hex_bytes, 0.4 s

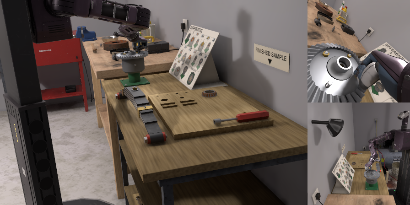R -100 349 1954, 2 97 23, 53 -21 82, 0, tips 18 37 67, 15 36 103, 5 37 63, -8 34 56, -19 32 51. Base. Camera 514, -2 31 95, 100 7 0

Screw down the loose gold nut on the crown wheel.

768829769800800800FFF8008008007F78138088008008008008008008008008007FF800800
